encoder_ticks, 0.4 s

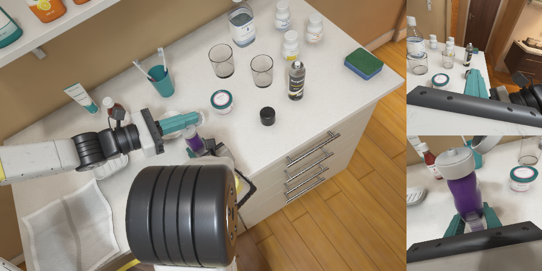R joints -29 30 -19 138 134 45 14, 559 86 60, 54 64 -55, 76 -65 0, 38. L joints 67 22 61 136 101 36 23, 576 66 204, 63 -71 -30, -75 -66 0, 0. Camera 235 -215 843, 40 32 -86, 28 -94 -22
1714,2390,1830,3613,3575,2563,2206,38,2809,2293,2737,3593,3193,2452,2307,0

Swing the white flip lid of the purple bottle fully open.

1714,2390,1830,3612,3574,2563,2206,1,2793,2304,2732,3589,3208,2443,2292,0
